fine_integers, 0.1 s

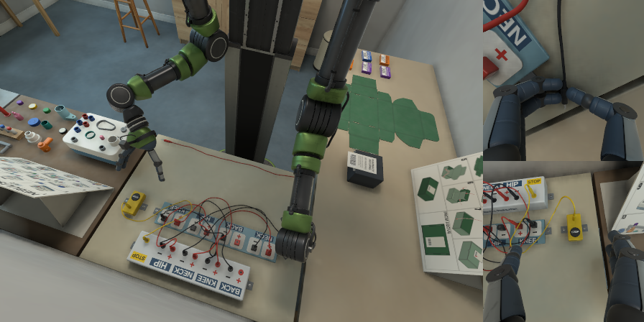R 404 -259 142, 59 2 -80, 0 -100 -2, 126, tips 0 -75 145, 12 74 147, -12 74 147. L 456 298 -2, 1 0 -100, -76 65 -1, 5, tips 0 12 127, 12 -10 129, -12 -9 129. Base. Camera 664 124 810, -52 -10 -85, -28 96 6
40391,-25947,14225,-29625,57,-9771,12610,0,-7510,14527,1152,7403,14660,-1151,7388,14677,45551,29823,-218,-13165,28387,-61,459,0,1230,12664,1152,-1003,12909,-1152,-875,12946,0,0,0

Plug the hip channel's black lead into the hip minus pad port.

40478,-25898,14231,-29646,51,-9751,12610,0,-7488,14510,1152,7366,14597,-1152,7355,14655,45298,29867,-737,-13210,28432,29,0,0,986,12708,1151,-694,12862,-1152,-589,12891,-7,0,0
